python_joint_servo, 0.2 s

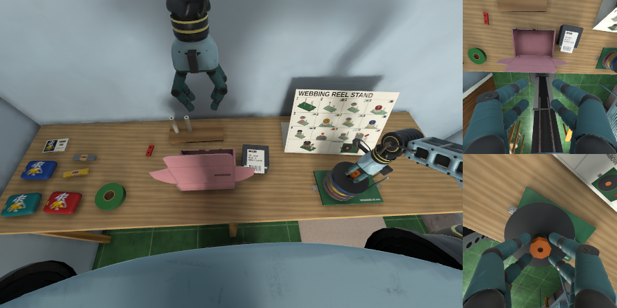R joints 29 81 -65 88 -99 54 -108, 364 -501 953, 1 -1 -100, 45 -89 1, 26, tips 19 -21 131, 19 21 131, -19 22 131, -19 -21 131. L joints 135 9 -129 87 -35 76 -40, 442 30 1296, -12 0 -99, -3 -100 0, 36, tips 18 26 131, 19 -26 131, -19 -26 131, -19 26 131. Torso joints 921. Base. Camera 120 -8 1604, 49 -4 -87, -9 -100 0
right.servo_j([0.505, 1.413, -1.133, 1.537, -1.733, 0.943, -1.892])
right.gripper.move(0.026)
right.move_thumb(0.019, -0.021, 0.131)
right.move_index(0.019, 0.021, 0.131)
right.move_middle(-0.019, 0.022, 0.131)
right.move_ring(-0.019, -0.021, 0.131)
left.servo_j([2.360, 0.158, -2.245, 1.521, -0.613, 1.325, -0.693])
left.gripper.move(0.036)
left.move_thumb(0.018, 0.026, 0.131)
left.move_index(0.019, -0.026, 0.131)
left.move_middle(-0.019, -0.026, 0.131)
left.move_ring(-0.019, 0.026, 0.131)
torso.move(0.921)
base.move(0.000, 0.000, 0.000)

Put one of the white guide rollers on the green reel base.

right.servo_j([0.508, 1.411, -1.136, 1.538, -1.739, 0.948, -2.506])
right.gripper.move(0.018)
right.move_thumb(0.019, -0.017, 0.131)
right.move_index(0.019, 0.016, 0.131)
right.move_middle(-0.019, 0.018, 0.131)
right.move_ring(-0.019, -0.016, 0.131)
left.move_middle(-0.019, -0.027, 0.131)
left.move_ring(-0.019, 0.027, 0.131)
